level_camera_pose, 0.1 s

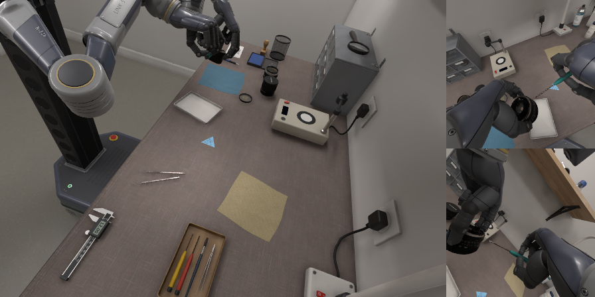R 23 340 621, 43 87 -25, 89 -46 -5, 0, tips 18 36 106, 19 54 108, 7 45 63, -10 43 56, -22 42 51. L 38 376 735, -33 91 -27, -92 -25 30, 55, tips 16 -13 125, 24 -83 125, 6 -83 125, -10 -43 55, -22 -42 51. Camera 596, 12 75 65, 99 -16 0
R506585405543587475589454495000t500500500i500500500m500500500r500500500l500500500 L509594434467591473408475530055t500500500i500500500m500500500r500500500l500500500

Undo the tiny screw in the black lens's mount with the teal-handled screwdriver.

R506586407542587474589455494000t501507497i501492495 L510594434467591473408475530040t504457487i498521496m500521494
